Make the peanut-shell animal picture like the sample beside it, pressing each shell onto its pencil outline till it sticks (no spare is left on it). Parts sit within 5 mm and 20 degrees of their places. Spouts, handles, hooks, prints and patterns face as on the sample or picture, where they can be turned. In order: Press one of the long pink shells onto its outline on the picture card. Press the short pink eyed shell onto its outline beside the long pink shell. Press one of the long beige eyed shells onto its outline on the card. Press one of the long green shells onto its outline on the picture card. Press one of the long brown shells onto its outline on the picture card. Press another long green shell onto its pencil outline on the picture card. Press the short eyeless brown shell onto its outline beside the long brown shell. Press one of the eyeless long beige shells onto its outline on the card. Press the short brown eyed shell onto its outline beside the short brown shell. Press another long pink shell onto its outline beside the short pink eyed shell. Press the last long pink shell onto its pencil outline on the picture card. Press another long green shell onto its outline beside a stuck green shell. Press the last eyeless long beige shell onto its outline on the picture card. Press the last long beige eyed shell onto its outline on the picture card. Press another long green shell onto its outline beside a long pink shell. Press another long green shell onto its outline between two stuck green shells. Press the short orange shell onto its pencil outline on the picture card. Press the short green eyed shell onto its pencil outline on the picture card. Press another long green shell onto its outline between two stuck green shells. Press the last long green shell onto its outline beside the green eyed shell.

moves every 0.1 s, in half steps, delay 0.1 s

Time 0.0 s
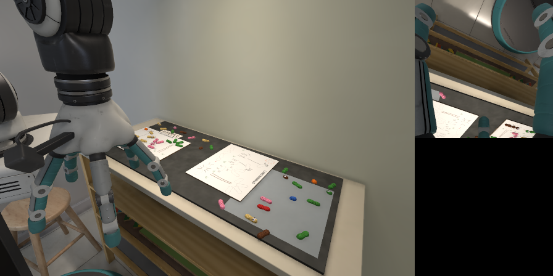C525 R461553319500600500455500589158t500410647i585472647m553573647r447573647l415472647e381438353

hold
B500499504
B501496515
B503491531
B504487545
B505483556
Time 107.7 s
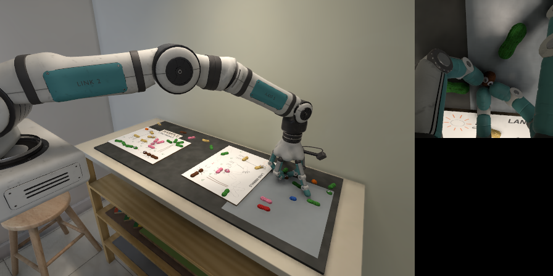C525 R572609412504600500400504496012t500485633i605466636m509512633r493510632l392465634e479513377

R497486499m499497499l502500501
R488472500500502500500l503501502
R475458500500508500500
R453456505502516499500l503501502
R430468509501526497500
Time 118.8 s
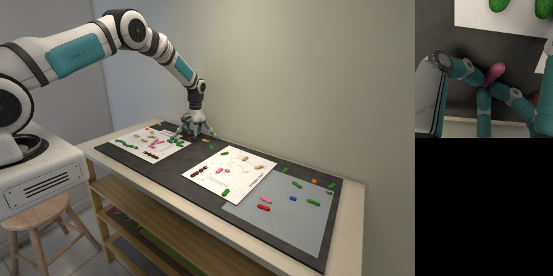C525 R485608488498600496486504599011t500486632i608465634m508512633r493510631l392464633e441494415

R507466485502506499500
R514456467500514500500
R528460439500528500500
R542472413499542498500
R549486398497548499500
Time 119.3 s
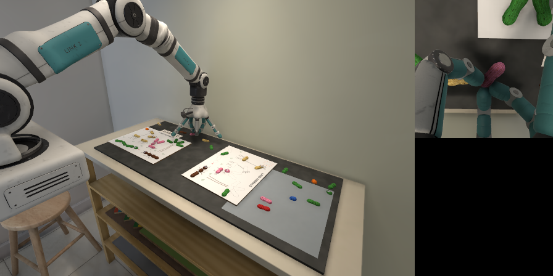C525 R491600476498600496506504600011t500486632i607466635m508512633r493510631l392464634e442482408

R550494395496550502500
R550498395498550501500
R550498395497550499500
R549498393496550500500
R550498395496550500500
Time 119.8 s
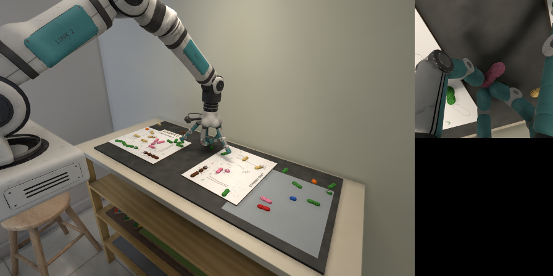C525 R504599448495600495551506586011t500486632i607466635m508512633r493510631l392464634e449474395

R548500396497550499500
R548498396497550499500i501499499m500496497l500501500
R549498393498548501500
R550500395498548501500
R547506399496548502500
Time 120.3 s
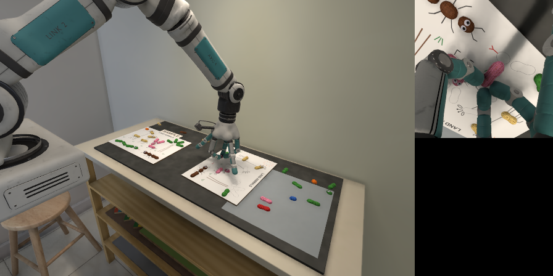C525 R517599420493600497584508553012t500486633i607465635m509512633r493510631l395466636e456470381

R542512406496546502500
R532518430498534501500
R519520455498520501500t500502499m498497498
R507512480499510498500
R501502493499502498500
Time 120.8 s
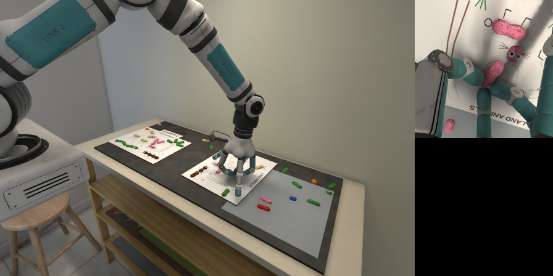C525 R525604404491600497595510528012t500486633i607465635m509512633r493510631l395466636e462473374

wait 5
R498498501
hold
hold
hold
R502506499500510500500
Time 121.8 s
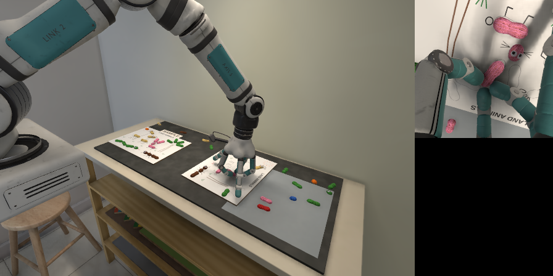C525 R525604404491600497595510529012t500486633i607465635m509512633r493510631l395466636e462473374

R504512500500518500500
R504512500500514500500m498498499
R503508501500508500500
R498506501
R497504499
